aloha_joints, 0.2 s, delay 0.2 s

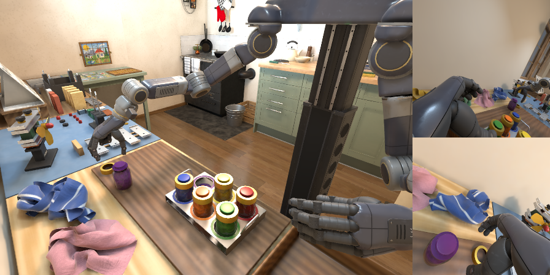R joints 45 57 -65 64 34 -60 27, 653 -342 119, 1 0 -100, 97 -23 1, 68, tips 15 5 125, 24 88 126, 7 88 126, -10 40 62, -22 40 55. L joints 88 22 -55 91 100 -84 -15, 434 252 237, 7 -92 -38, -95 6 -32, 76, tips 15 -1 124, 21 -93 126, 4 -92 125, -12 -92 121, -28 -94 108. Torso joints 640. Base. Camera 757 375 524, -52 -72 -47, -81 59 0
[1.541, 0.382, -0.953, 1.595, 1.747, -1.468, -0.253, 0.79, 0.015, -0.001, 0.124, 0.021, -0.093, 0.126, 0.004, -0.092, 0.125, -0.012, -0.092, 0.121, -0.028, -0.094, 0.108, 0.781, 0.995, -1.136, 1.112, 0.587, -1.040, 0.468, 0.71, 0.015, 0.005, 0.125, 0.024, 0.088, 0.126, 0.007, 0.088, 0.126, -0.010, 0.040, 0.062, -0.022, 0.040, 0.055, 0.640, 0.000, 0.000, 0.000]

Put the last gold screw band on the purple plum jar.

[1.541, 0.383, -0.953, 1.596, 1.747, -1.468, -0.252, 0.80, 0.015, -0.001, 0.124, 0.021, -0.093, 0.125, 0.004, -0.092, 0.125, -0.012, -0.092, 0.121, -0.028, -0.095, 0.107, 0.789, 1.010, -1.107, 0.762, 0.979, -0.784, -0.168, 0.71, 0.015, 0.005, 0.125, 0.024, 0.088, 0.126, 0.007, 0.088, 0.126, -0.010, 0.040, 0.064, -0.021, 0.040, 0.058, 0.640, 0.000, 0.000, 0.000]
